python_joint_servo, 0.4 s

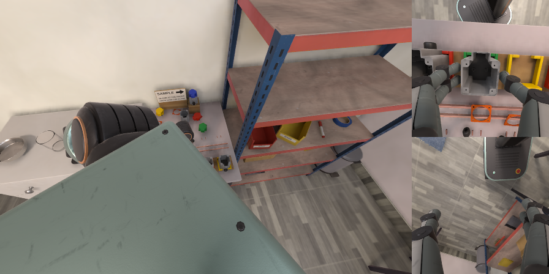R joints -46 9 138 6 -91 -83, 181 -254 100, 1 0 -100, 0 100 0, 126, tips 0 -75 146, 12 74 147, -12 74 147. L joints -38 46 118 49 -75 -13, 219 340 61, -10 -18 -98, -87 50 -1, 60, tips 0 39 145, 12 -38 146, -12 -38 147. Torso joints 927. Base. Head 51 57. Camera 94 56 795, 34 42 -84, 78 -63 0
right.servo_j([-0.796, 0.159, 2.404, 0.108, -1.596, -1.453])
right.gripper.move(0.126)
right.move_thumb(0.000, -0.075, 0.146)
right.move_index(0.012, 0.074, 0.147)
right.move_middle(-0.012, 0.074, 0.147)
left.servo_j([-0.656, 0.808, 2.057, 0.855, -1.317, -0.223])
left.gripper.move(0.060)
left.move_thumb(0.000, 0.039, 0.145)
left.move_index(0.012, -0.038, 0.146)
left.move_middle(-0.012, -0.038, 0.147)
torso.move(0.927)
base.move(0.000, 0.000, 0.000)
head.move(0.894, 1.000)

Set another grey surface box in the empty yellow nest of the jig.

right.servo_j([-0.796, 0.159, 2.404, 0.108, -1.596, -1.454])
left.servo_j([-0.671, 0.845, 2.081, 0.876, -1.305, -0.194])
left.gripper.move(0.062)
left.move_index(0.012, -0.039, 0.146)
left.move_middle(-0.012, -0.039, 0.147)
head.move(0.892, 1.000)
